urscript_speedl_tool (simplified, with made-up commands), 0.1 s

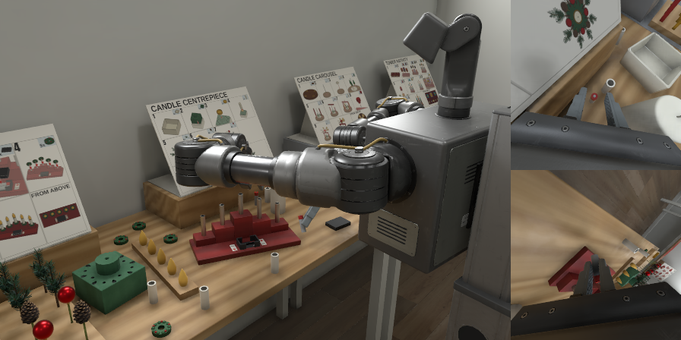R 133 586 1104, -56 73 -40, 6 -44 -89, 13. L -10 576 1351, 23 71 67, 95 0 -32, 34. Base. Camera 1432, -1 36 93, 100 2 0

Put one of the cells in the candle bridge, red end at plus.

right: speedl(in_tool([-0.068, 0.033, 0.044, 0.15, -0.16, 1.31]), a=5)
right: rq_move(255)
left: speedl(in_tool([0.000, 0.000, 0.000, 0.00, 0.00, 0.00]), a=5)
left: rq_move(177)
set_base([0.000, 0.000, 0.00])
